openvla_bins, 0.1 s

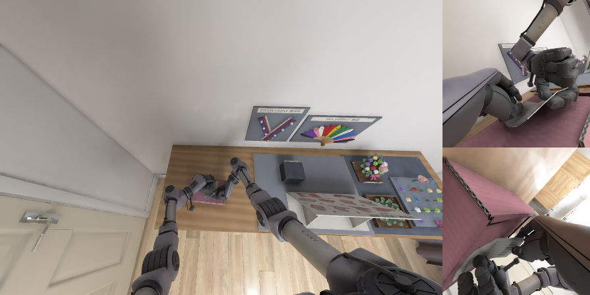R -56 262 820, -98 18 -2, 18 98 -9, 0, tips 15 51 122, 22 60 124, 5 45 63, -12 43 56, -28 40 51. L -53 207 874, 65 7 76, -43 85 29, 4, tips 17 -41 122, 22 -60 125, 5 -60 125, -11 -40 66, -27 -38 60. Base. Camera 1722, 0 -49 -87

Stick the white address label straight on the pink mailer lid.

128 128 128 128 128 128 0 128 128 128 128 128 128 128 128 128 128 128 128 128 128 128 128 128 128 128 128 128 35 127 129 128 128 128 128 128 128 128 128 128 128 128 128 128 128 128 128
